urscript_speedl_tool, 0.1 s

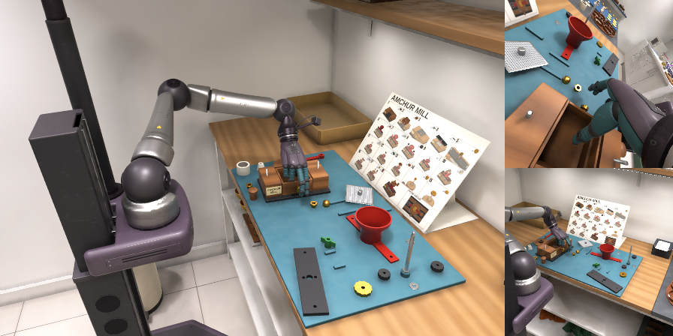R 112 680 1036, -1 100 -3, 21 -2 -98, 96, tips 15 -11 123, 24 105 125, 6 103 125, -10 40 66, -22 39 59. Base. Camera 748, -3 51 86, 100 5 0

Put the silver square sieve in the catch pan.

speedl(in_tool([0.007, 0.008, -0.062, 0.00, 0.00, -0.14]), a=5)
rq_move(68)
set_thumb([0.000, 0.000, 0.000])
set_index([0.000, 0.000, 0.000])
set_middle([0.000, -0.020, 0.003])
set_ring([0.000, 0.000, 0.000])
set_little([0.000, 0.000, 0.000])
set_base([0.000, 0.000, 0.00])
